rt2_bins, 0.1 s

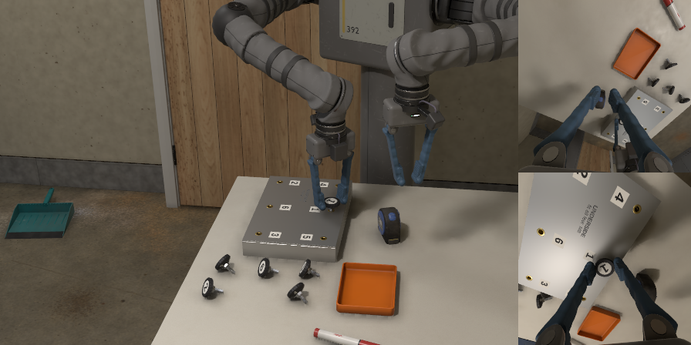R 487 116 869, -1 -1 -100, -88 48 0, 38. L 541 329 1006, 0 0 -100, 70 -71 0, 18. Camera 1888 979 1776, -71 -54 -45, -58 81 -5

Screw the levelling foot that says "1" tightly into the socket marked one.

0 128 128 128 128 128 88 197 128 128 128 128 128 128 219
